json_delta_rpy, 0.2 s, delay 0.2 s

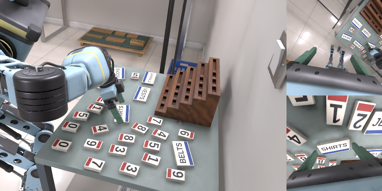R 467 -261 28, 38 -7 -92, 18 98 -1, 110. L 475 154 384, 0 0 -100, 0 -100 0, 110. Base. Camera 356 -959 594, 22 79 -58, 97 -21 8

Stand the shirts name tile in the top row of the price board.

{"right": {"position": {"x": -0.1, "y": 0.5, "z": -2.6}}}
